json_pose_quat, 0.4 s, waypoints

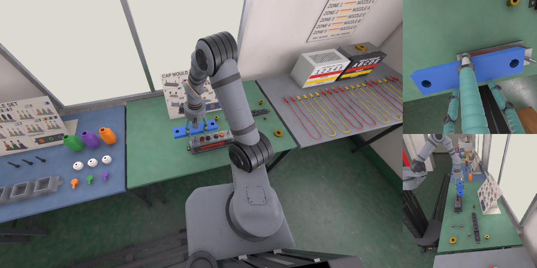R 515 123 159, 0 1 -100, 61 -79 0, 81. Base. Head -8 57. Camera 11 159 893, 54 -7 -84, -13 -99 0
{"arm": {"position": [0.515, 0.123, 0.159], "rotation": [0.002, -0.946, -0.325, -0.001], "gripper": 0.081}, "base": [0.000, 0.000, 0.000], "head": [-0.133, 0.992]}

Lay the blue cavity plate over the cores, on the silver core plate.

{"arm": {"position": [0.493, 0.029, 0.160], "rotation": [0.000, -0.948, -0.318, 0.001], "gripper": 0.070}}
